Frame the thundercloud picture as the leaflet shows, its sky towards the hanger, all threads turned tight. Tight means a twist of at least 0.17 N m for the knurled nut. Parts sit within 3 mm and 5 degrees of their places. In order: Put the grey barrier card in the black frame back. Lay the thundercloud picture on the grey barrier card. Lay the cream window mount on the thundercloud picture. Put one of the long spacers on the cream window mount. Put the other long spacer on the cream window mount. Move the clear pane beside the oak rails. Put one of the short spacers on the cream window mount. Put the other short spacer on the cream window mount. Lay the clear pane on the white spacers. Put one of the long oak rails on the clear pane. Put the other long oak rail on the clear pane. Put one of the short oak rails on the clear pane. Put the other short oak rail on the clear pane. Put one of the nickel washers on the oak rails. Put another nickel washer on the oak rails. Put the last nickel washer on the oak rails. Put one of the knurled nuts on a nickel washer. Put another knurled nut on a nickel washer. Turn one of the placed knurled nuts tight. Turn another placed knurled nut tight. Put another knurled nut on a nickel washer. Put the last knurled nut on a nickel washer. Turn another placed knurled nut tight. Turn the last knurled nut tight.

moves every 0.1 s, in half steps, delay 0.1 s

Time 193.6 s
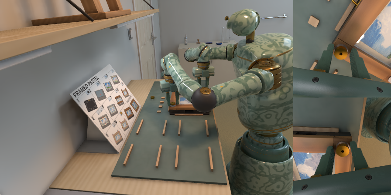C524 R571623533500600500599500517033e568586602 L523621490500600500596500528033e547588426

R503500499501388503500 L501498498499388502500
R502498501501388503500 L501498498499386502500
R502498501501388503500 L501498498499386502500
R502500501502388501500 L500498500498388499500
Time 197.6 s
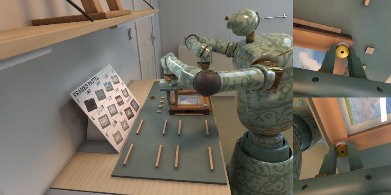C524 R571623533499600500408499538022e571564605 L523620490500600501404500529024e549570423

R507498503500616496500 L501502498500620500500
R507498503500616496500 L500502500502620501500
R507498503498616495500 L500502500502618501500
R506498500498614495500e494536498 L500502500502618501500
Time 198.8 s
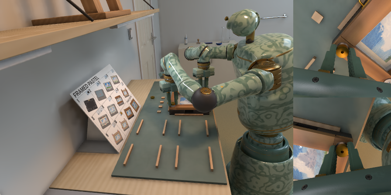C524 R571623533500600500599500514022e568583603 L523620489499600500598501517024e547588426

R500496500496606499500 L505502504503612499500
R500496500498568499500 L504502506501572498500
R498496499498526499500 L504500506501526498500
hold
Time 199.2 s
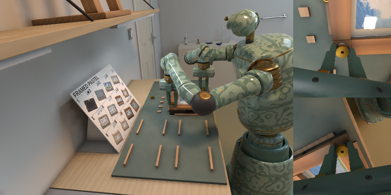C524 R572623533500600500589500454022e568590601 L522620489499600499589501455024e547592427

hold
R498496499499452502511 L505500504501454498510
R498496499501404503500 L505500504501406498509
R500498500501386503500 L504500501500386500500
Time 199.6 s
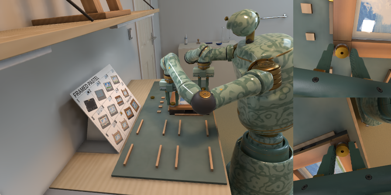C524 R571623533500600500597500475033e568589601 L523621490500600500597500476034e547591427

R503500499502386501500 L501500498500384500500
R504500500502386501500 L500498500499386502500
R502498501501388503500 L500498500497388501500
R502498501501388503500 L501498498500386500500
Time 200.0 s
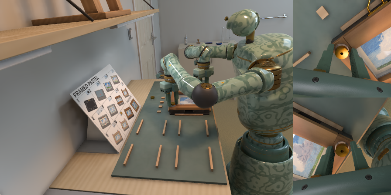C524 R571623533500600500582500557033e568581603 L523621490500600500581500558033e547583425

R503498499501388503500 L501498498500386500500
R503500499501388503500e504476506 L501498498499388502500
R502500501501388503500 L500498500497388501500
R502498501502388501500 L500498500498388499500
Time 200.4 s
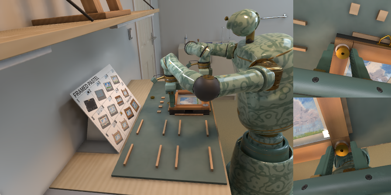C524 R572623533500600500512500599033e569574604 L523621490500600500510500599033e548575423

R501498498502388501500 L500498500500386500500
R501498498499388502500 L501498498499386502500
R502500501499386502500 L503498499497386501500
R502500501501386503500 L502498501497386501500
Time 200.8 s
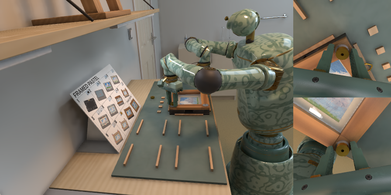C524 R571623533500600500434500575033e570568605 L523621490500600500432500573033e549568423

R502498501501388503500 L500498500499386502500
R502498501502390501500 L501498498500388500500
R500498500502388501500 L501496498500388500500
R500500500499386502500 L500496500499386502500
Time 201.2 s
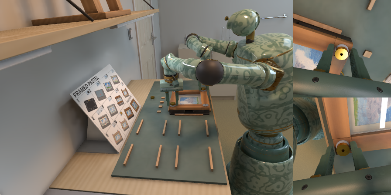C524 R572623533500600500400500501033e571562605 L523621490500600500400500497033e551561424

R503500499499388502500 L500498500499386502500
R502498501501388503500 L500498500500386500500
R501498498501386503500 L501498498500386500500
R501498498502386501500 L501498498500386500500
